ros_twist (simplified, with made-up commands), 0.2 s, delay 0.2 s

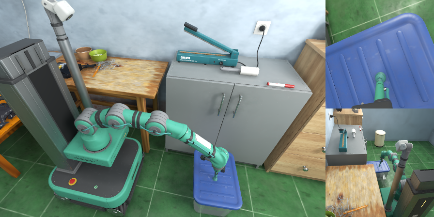R 819 46 237, 13 12 -99, -13 -98 -13, 0. Camera 596 -553 1321, -16 74 -65, 98 21 0

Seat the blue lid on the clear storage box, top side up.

twist: {linear: {x: 0.001, y: 0.000, z: -0.005}, angular: {x: 0.00, y: 0.00, z: 0.00}}
gripper: {position: 0.040}
